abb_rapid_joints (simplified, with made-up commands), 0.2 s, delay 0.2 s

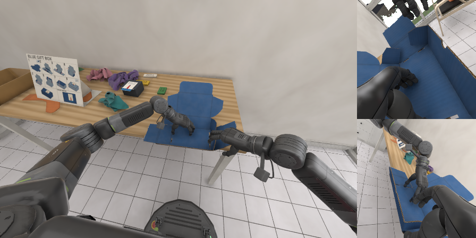R joints 26 53 -32 133 64 -54 0, 369 -104 908, 16 28 -95, 52 79 32, 59, tips 15 10 124, 23 84 126, 6 84 125, -10 41 66, -22 39 60. L joints 59 33 -65 89 84 -63 -38, 478 63 816, 0 -1 -100, -13 99 -1, 79, tips 14 1 125, 21 -92 126, 4 -93 125, -12 -95 122, -27 -94 107. Torso joints 270. Base. Head 10 45. Camera 97 13 1359, 66 12 -74, 17 -99 -1
T_ROB_R: MoveAbsJ [26.3,52.9,-32.2,133.3,63.7,-53.9,-0.4], v10, fine, tool0;
T_ROB_R: g_MoveTo 59.0;
T_ROB_R: Set_thumb [14.7,10.0,124.5];
T_ROB_R: Set_index [23.2,83.9,125.6];
T_ROB_R: Set_middle [5.9,84.2,125.4];
T_ROB_R: Set_ring [-10.2,40.7,66.4];
T_ROB_R: Set_little [-21.6,39.1,60.0];
T_ROB_L: MoveAbsJ [59.5,32.9,-64.7,89.0,84.1,-63.4,-38.3], v10, fine, tool0;
T_ROB_L: g_MoveTo 78.8;
T_ROB_L: Set_thumb [14.1,1.3,124.5];
T_ROB_L: Set_index [21.3,-91.9,125.7];
T_ROB_L: Set_middle [4.3,-93.1,124.6];
T_ROB_L: Set_ring [-12.1,-94.9,121.8];
T_ROB_L: Set_little [-27.3,-94.4,107.2];
Set_torso [270.4];
Set_base [0.0,0.0,0.0];
Set_head [9.6,44.8];

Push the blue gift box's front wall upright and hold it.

T_ROB_R: MoveAbsJ [35.9,41.6,-38.9,134.2,49.3,-74.3,18.4], v300, fine, tool0;
T_ROB_R: g_MoveTo 72.1;
T_ROB_R: Set_thumb [14.7,3.2,124.5];
T_ROB_R: Set_index [23.3,90.3,125.6];
T_ROB_R: Set_middle [6.0,90.4,125.4];
T_ROB_R: Set_ring [-10.3,40.8,66.3];
T_ROB_R: Set_little [-21.4,39.1,60.1];
T_ROB_L: MoveAbsJ [58.6,32.7,-65.4,88.0,83.5,-63.0,-38.7], v50, fine, tool0;
T_ROB_L: g_MoveTo 76.5;
T_ROB_L: Set_thumb [15.2,-1.3,125.2];
T_ROB_L: Set_index [21.3,-92.7,125.7];
T_ROB_L: Set_middle [4.3,-93.0,125.7];
T_ROB_L: Set_ring [-12.1,-95.4,121.8];
T_ROB_L: Set_little [-27.5,-96.4,106.4];
Set_base [0.1,0.1,0.0];
Set_head [9.5,44.7];
